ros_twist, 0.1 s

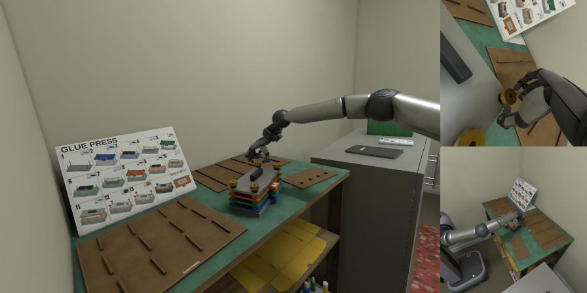R 673 -152 93, -1 0 -100, 90 44 -1, 20, tips 14 16 90, 14 62 92, 6 36 62, -9 34 55. Base. Camera 155 427 366, 77 -59 -24, -62 -78 -10

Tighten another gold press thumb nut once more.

twist: {linear: {x: 0.000, y: -0.003, z: -0.003}, angular: {x: 0.00, y: 0.00, z: 0.00}}
gripper: {position: 0.020}
thumb: {thumb_x: 0.000, thumb_y: 0.000, thumb_z: 0.000}
index: {index_x: 0.000, index_y: 0.000, index_z: 0.000}
middle: {middle_x: 0.000, middle_y: 0.000, middle_z: 0.000}
ring: {ring_x: 0.000, ring_y: 0.000, ring_z: 0.000}
cmd_vel: {linear: {x: 0.000, y: 0.000}, angular: {z: 0.00}}
